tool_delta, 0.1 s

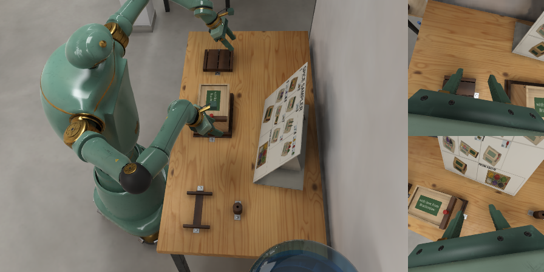R -53 1209 847, 51 83 24, 43 -1 -90, 57. L 24 1244 1325, 53 84 -9, -17 0 -99, 58. Base. Camera 2264, -7 83 56, 100 8 0

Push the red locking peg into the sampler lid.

done
